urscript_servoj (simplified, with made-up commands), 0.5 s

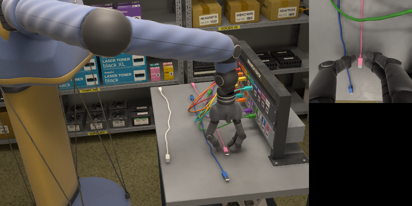R joints 96 38 -115 94 -70 1 129, 805 -269 22, 1 -3 -100, 96 29 0, 23, tips 0 -23 176, 15 22 178, -15 22 178. Torso joints 776. Base. Camera 882 -1335 802, -26 83 -49, 96 25 -7
servoj([1.6810, 0.6630, -2.0056, 1.6474, -1.2186, 0.0238, 2.2536])
rq_move(217)
set_thumb([0.000, -0.023, 0.176])
set_index([0.015, 0.022, 0.178])
set_middle([-0.015, 0.022, 0.178])
set_torso([0.776])
set_base([0.000, 0.000, 0.0000])

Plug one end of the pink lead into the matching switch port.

servoj([1.6775, 0.6607, -2.0073, 1.6450, -1.2177, 0.0225, 2.2527])
rq_move(242)
set_thumb([0.000, -0.015, 0.177])
set_index([0.015, 0.015, 0.178])
set_middle([-0.015, 0.014, 0.178])
set_base([0.000, 0.000, -0.0003])
